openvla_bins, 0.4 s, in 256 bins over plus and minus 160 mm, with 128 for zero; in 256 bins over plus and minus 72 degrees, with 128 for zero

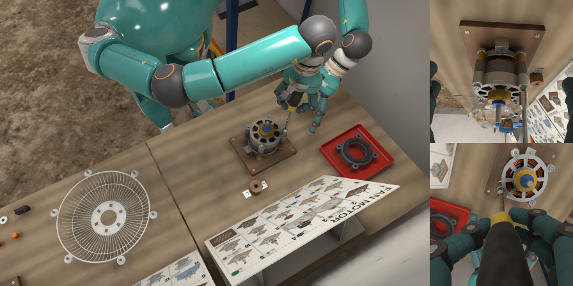R 202 -96 811, 3 47 88, -79 -52 31, 15, tips 0 -16 145, 12 15 146, -12 16 146. L 249 -99 946, -48 64 60, 49 76 -43, 126, tips 0 75 146, 12 -74 147, -12 -74 147. Base. Camera 930, -3 -47 -88

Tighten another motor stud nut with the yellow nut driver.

128 128 129 127 119 111 1 128 128 128 128 128 128 128 128 128 128 128 128 128 128 128 255 128 128 128 128 128 128 128 128 128 128 128 128
